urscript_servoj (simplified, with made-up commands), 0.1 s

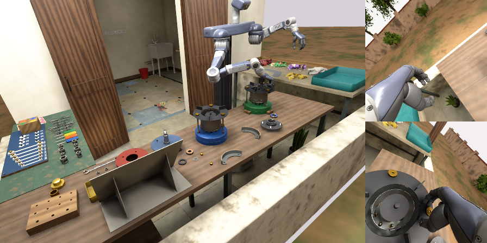R joints 54 56 -88 105 67 -64 -16, 434 -86 206, 0 0 -100, 47 88 0, 36, tips 15 22 124, 23 75 125, 7 72 125, -10 41 66, -21 39 59. L joints 106 93 -67 111 101 -73 3, 369 410 422, 0 0 -100, -100 9 0, 38, tips 15 -20 124, 24 -73 126, 6 -73 126, -10 -40 66, -21 -39 60. Torso joints 699. Base. Camera 1338 -1449 782, -75 47 -47, 57 81 -9
right: servoj([0.9479, 0.9757, -1.5421, 1.8396, 1.1684, -1.1197, -0.2782])
right: rq_move(159)
right: set_thumb([0.015, 0.022, 0.124])
right: set_index([0.023, 0.075, 0.125])
right: set_middle([0.007, 0.072, 0.125])
right: set_ring([-0.010, 0.041, 0.066])
right: set_little([-0.021, 0.039, 0.059])
left: servoj([1.8529, 1.6303, -1.1612, 1.9407, 1.7572, -1.2814, 0.0489])
left: rq_move(154)
left: set_thumb([0.015, -0.020, 0.124])
left: set_index([0.024, -0.073, 0.126])
left: set_middle([0.006, -0.073, 0.126])
left: set_ring([-0.010, -0.040, 0.066])
left: set_little([-0.021, -0.039, 0.060])
set_torso([0.699])
set_base([0.000, 0.000, 0.0000])

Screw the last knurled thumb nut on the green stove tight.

right: servoj([0.9370, 0.9948, -1.5169, 1.8537, 1.1835, -1.1434, -0.2593])
right: rq_move(154)
right: set_index([0.023, 0.078, 0.125])
right: set_middle([0.007, 0.074, 0.126])
right: set_ring([-0.010, 0.040, 0.066])
left: rq_move(153)
left: set_little([-0.022, -0.039, 0.060])
set_base([0.000, 0.000, 0.0003])
